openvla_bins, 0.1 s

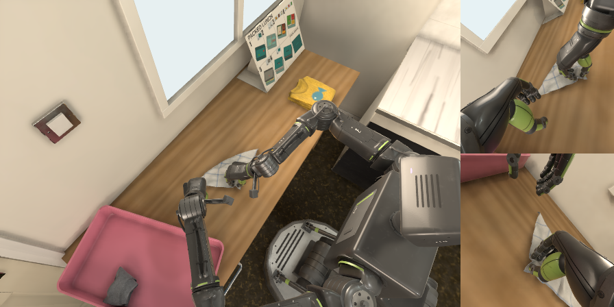R 20 124 1028, 0 49 87, -96 -25 14, 11, tips 15 32 124, 21 57 126, 4 60 126, -13 58 122, -28 61 109. L -98 154 909, 3 49 87, 14 86 -48, 42, tips 15 -18 124, 21 -75 126, 4 -75 125, -12 -76 122, -28 -78 109. Base. Camera 980, -1 -49 -87

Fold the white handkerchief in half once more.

128 128 128 128 128 128 4 128 129 128 128 127 128 128 127 128 128 127 128 128 127 128 128 128 128 128 128 128 110 128 128 128 128 128 128 128 128 128 128 128 128 128 128 128 128 128 128
